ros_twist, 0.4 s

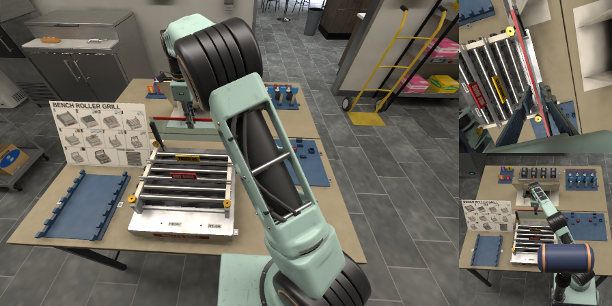R 547 318 248, 1 1 -100, 100 0 1, 20. Base. Head 3 50. Camera -3 139 717, 64 3 -76, 5 -100 0

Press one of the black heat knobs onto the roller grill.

twist: {linear: {x: 0.004, y: -0.005, z: 0.108}, angular: {x: 0.00, y: 0.00, z: 0.04}}
gripper: {position: 0.020}
cmd_vel: {linear: {x: 0.000, y: 0.000}, angular: {z: 0.000}}
head: {pan: 0.00, tilt: 0.00}
